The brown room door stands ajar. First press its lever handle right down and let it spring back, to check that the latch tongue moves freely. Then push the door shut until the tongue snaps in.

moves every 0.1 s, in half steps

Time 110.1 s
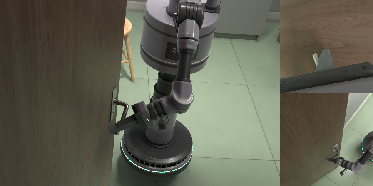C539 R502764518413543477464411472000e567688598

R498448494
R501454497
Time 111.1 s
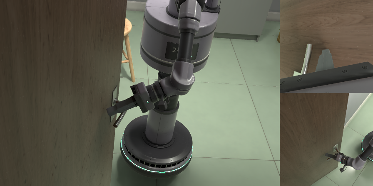C539 R499745520412543477464411473000e566670601

hold
R500500500
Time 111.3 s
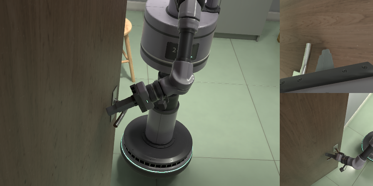C539 R499745520412543477464411473000e566670601

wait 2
R496500502
R490500502
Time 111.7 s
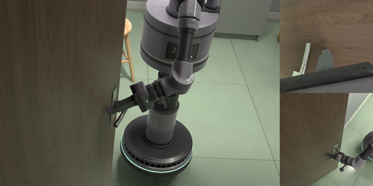C539 R499745520412543477464411473000e565670601

R481500506
R473502509
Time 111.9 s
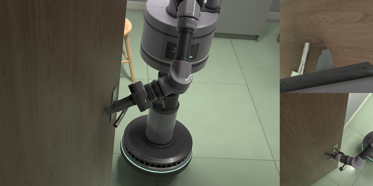C539 R497745521412543477464411473000e564670601

R460502512
R450500515
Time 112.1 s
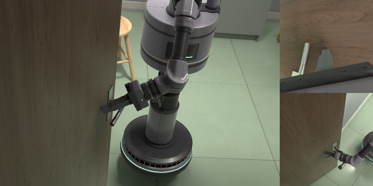C539 R494745522412542477464411473000e562669601

R443500515
R441500514
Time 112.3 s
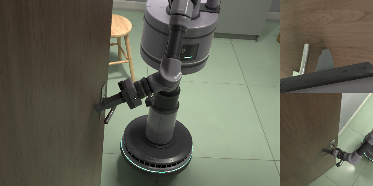C539 R487745523412543477464411473000e559668602

R441500514
R440500512
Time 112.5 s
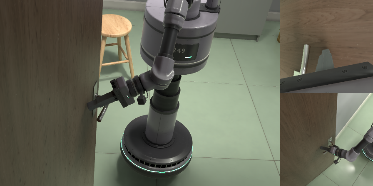C539 R481745525412543477464411473000e555668603

R439500510
R441500509
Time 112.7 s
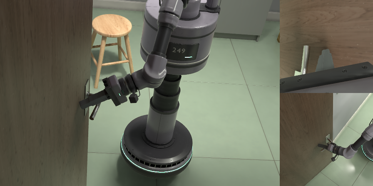C539 R474745526412543477464411473000e551669604

R445500508
R448500506
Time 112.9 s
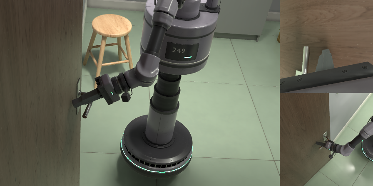C539 R468745527412543478463411473000e548670604

R452500505
R454500504
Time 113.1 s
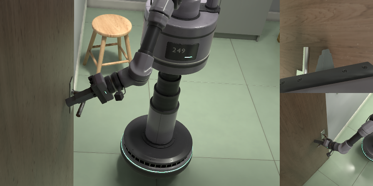C539 R462745528412543478463411473000e545672605

R459500500
R461500501
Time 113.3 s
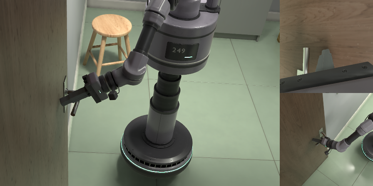C539 R458745528412543478463411473000e542673605

R466500501
R470498502
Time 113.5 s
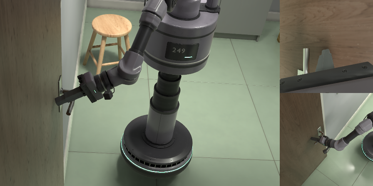C539 R454745528412543478463411473000e540675606

R474500500
R478500498501498502500
